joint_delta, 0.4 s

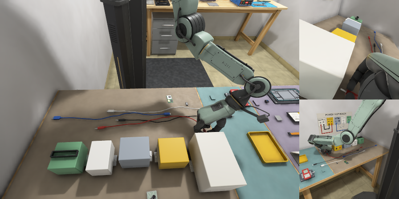R joints 19 23 60 -37 -97 134, 518 -313 24, 12 -21 -97, -85 -52 0, 0, tips 20 42 129, 25 66 132, 8 54 76, -14 52 67. Torso joints 729. Base. Camera 453 -673 564, -33 56 -76, 84 54 3

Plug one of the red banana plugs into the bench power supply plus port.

R498486523498498489500t502505498i501495497m500500500r500499501 B500500500
